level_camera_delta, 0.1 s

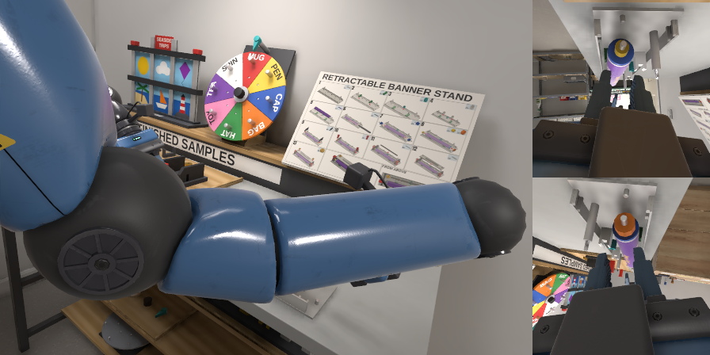R 117 251 401, -48 66 58, -53 31 -79, 30. L -180 255 605, 70 64 -32, 55 -21 81, 26. Base. Camera 1258, 5 32 95, 99 -15 0

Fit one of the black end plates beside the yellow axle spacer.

R491481515506494487497 L498480512504506502500 B500500500
